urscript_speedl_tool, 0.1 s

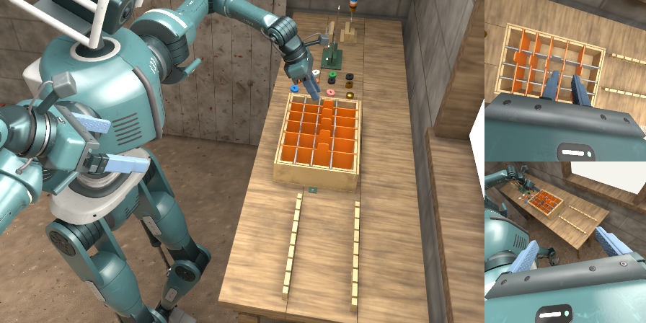R -188 490 576, 64 58 50, 62 -1 -78, 110. L 210 799 1170, 49 86 -10, -19 0 -98, 26. Base. Camera 1031, 0 67 74, 100 0 0

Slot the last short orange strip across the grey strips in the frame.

halt
